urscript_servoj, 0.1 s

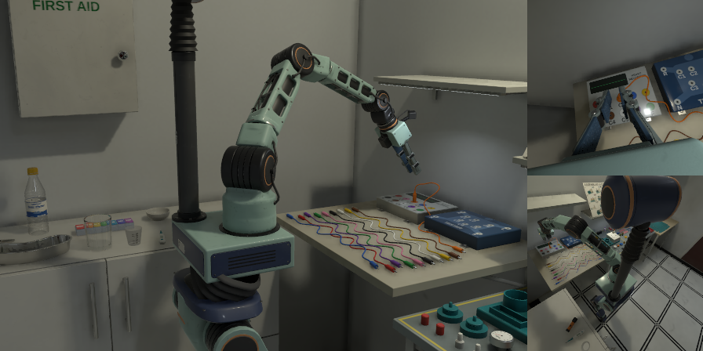R joints -44 45 -33 78 16 30 15, 728 240 162, 59 1 -81, -1 -100 -1, 20. Torso joints 372. Base. Camera -482 -1178 555, 41 88 -23, 91 -42 0
servoj([-0.7689, 0.7769, -0.5748, 1.3549, 0.2772, 0.5175, 0.2653])
rq_move(217)
set_torso([0.372])
set_base([0.000, 0.000, 0.0000])

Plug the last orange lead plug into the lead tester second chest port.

servoj([-0.7658, 0.7714, -0.5687, 1.3529, 0.2618, 0.5458, 0.2386])
